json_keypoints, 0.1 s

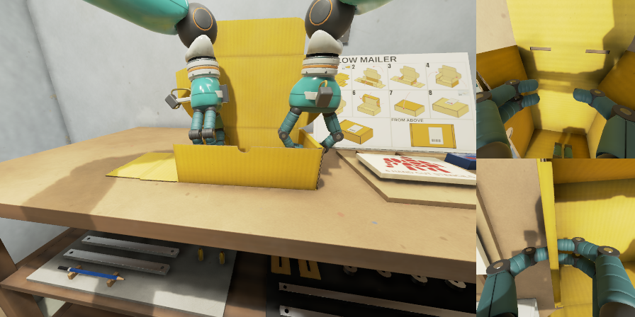R 566 -57 35, 2 4 -100, -3 100 4, 4, tips 0 -13 129, 12 8 130, -12 8 130. L 535 123 34, -11 -14 -98, 99 2 -11, 47, tips 0 33 129, 12 -31 130, -12 -30 131. Base. Head 10 20. Camera 187 16 157, 93 16 -34, 17 -99 0
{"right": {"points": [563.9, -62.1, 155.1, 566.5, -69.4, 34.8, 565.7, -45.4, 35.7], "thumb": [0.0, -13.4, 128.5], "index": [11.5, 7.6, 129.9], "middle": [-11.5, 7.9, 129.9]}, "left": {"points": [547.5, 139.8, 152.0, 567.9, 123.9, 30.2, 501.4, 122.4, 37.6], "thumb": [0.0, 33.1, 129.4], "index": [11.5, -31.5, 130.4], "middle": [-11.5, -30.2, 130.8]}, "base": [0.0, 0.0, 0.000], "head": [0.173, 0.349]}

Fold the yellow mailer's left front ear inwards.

{"right": {"points": [563.7, -62.3, 146.5, 565.2, -67.6, 26.2, 564.7, -47.7, 27.0], "thumb": [0.0, 5.6, 115.0], "index": [11.5, -7.6, 121.2], "middle": [-11.5, -7.9, 120.2]}, "left": {"points": [547.5, 141.3, 175.9, 569.2, 125.1, 54.0, 500.6, 123.2, 61.6], "thumb": [0.0, 32.7, 129.5], "index": [11.5, -31.2, 131.0], "middle": [-11.5, -33.7, 130.8]}, "base": [0.0, 0.2, 0.000]}
